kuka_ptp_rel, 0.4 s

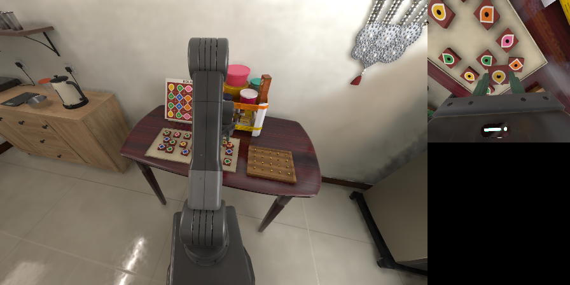R joints 10 47 87 1 45 -44, 548 -147 87, 0 1 -100, 57 -82 0, 44. Torso joints 470. Base. Camera -87 -10 733, 70 -8 -71, -11 -99 0

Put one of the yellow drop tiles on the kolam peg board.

PTP_REL {A1 13.02, A2 3.27, A3 -4.69, A4 0.45, A5 1.46, A6 19.24}
GRIP(33.6)
